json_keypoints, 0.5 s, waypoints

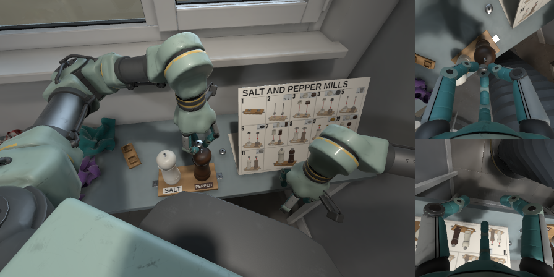R 365 -123 88, 0 0 -100, -15 99 0, 63, tips 0 -40 147, 34 20 147, -34 20 146. L 366 160 200, 4 -5 -100, 38 -92 6, 19, tips 0 15 147, 18 -10 147, -15 -9 147. Base. Head 21 52. Camera 96 28 610, 57 22 -79, 37 -93 0
{"right": {"points": [365.0, -122.7, 207.6, 371.5, -163.9, 87.6, 359.0, -81.6, 87.5], "thumb": [0.0, -39.6, 146.8], "index": [34.3, 20.0, 146.9], "middle": [-34.2, 19.7, 146.5]}, "left": {"points": [361.0, 165.8, 319.9, 373.5, 141.7, 201.3, 358.5, 177.9, 198.9], "thumb": [0.0, 14.7, 146.7], "index": [17.8, -10.1, 146.6], "middle": [-15.2, -9.0, 146.8]}, "base": [0.0, 0.0, 0.000], "head": [0.375, 0.910]}

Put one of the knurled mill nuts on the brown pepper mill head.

{"right": {"points": [364.8, -123.1, 207.6, 371.7, -163.6, 87.5, 358.7, -81.4, 87.8], "thumb": [0.0, -40.2, 146.8], "index": [34.2, 19.9, 147.0], "middle": [-34.3, 19.9, 146.4]}, "left": {"points": [368.0, 155.2, 313.6, 375.0, 144.0, 193.7, 365.6, 166.7, 193.5], "thumb": [0.0, 6.6, 142.8], "index": [7.6, -4.7, 142.2], "middle": [-5.1, -2.8, 141.8]}, "base": [0.0, 0.1, -0.001], "head": [0.367, 0.909]}
